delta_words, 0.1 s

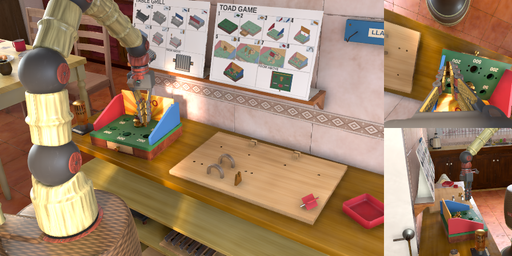R -214 658 1391, 0 100 -1, -97 1 26, 8. Base. Camera 829, -3 46 89, 100 6 0

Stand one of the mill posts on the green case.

R left 42 down 18 away 30 cw 8 close 8 B500500500
